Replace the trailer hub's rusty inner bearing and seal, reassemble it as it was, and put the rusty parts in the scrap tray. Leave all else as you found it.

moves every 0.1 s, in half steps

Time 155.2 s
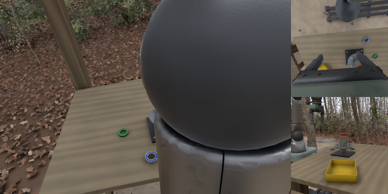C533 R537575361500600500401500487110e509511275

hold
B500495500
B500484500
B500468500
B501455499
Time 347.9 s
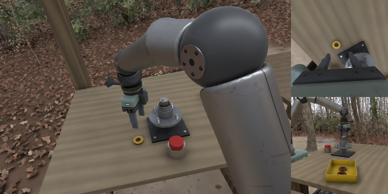C533 R477613380500600500529500596060e520522307

R479594489499480502500
R490572493499480502500
R497544498502482501500
R500520500502490501500
hold
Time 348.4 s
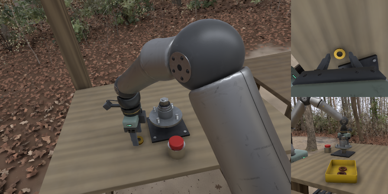C533 R474629379500600500513500599060e517526312

hold
hold
R500508500
R500518500
R500520500
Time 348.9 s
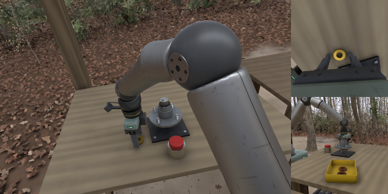C533 R474632379500600500513500599060e516527313

R500514500
R500508500
hold
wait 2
R500500500500500500467
hold
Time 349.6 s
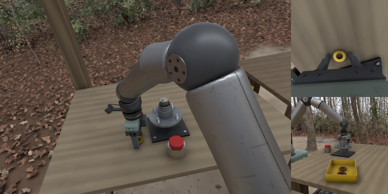C533 R474634379500600500513500599059e516527314

hold
hold
R500490500500498500500
R500474500500494500500
R503450502500490500500
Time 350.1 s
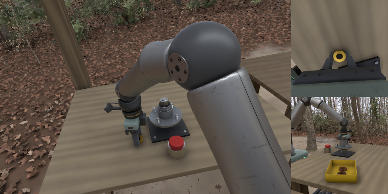C533 R474631379500600500511500599039e516526313

R508426505500484500500
R518412509500480500500
R526410515500480500500
R537416520498480499500
R546422525498480499500
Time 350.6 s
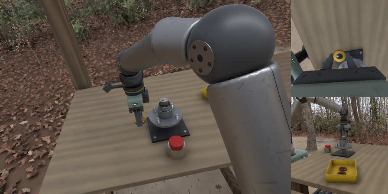C533 R480609382500600500493500600039e523522307

R556432532500480500500
R564442537500480500500
R570456539501480498500
R574472541501478498500
R561490535500480500500
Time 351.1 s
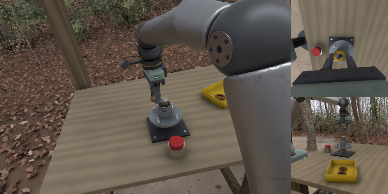C533 R496595391500600500475500597039e530521308

R538506522500482500500
R517510511500486500500
hold
R500504500500498500500
hold
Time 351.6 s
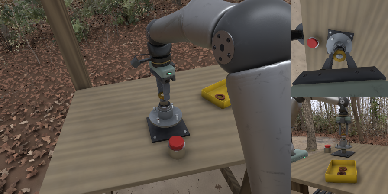C533 R504595395500600500464500593039e531521311

R500500500
R500500500
R500504500
R500510500
R500518500
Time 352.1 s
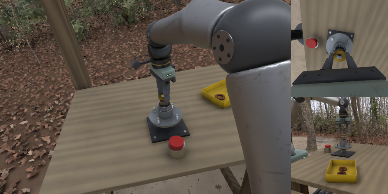C533 R504597395500600500463500593039e531522311

R500522500
R500522500
R500516500
hold
hold
R500502500500500500521
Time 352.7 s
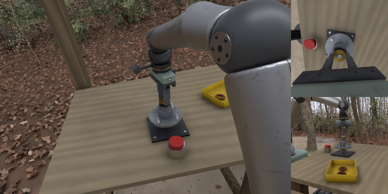C533 R504601395500600500463500593039e531522312

hold
hold
hold
R500494500500496500500
R499482502500488500500
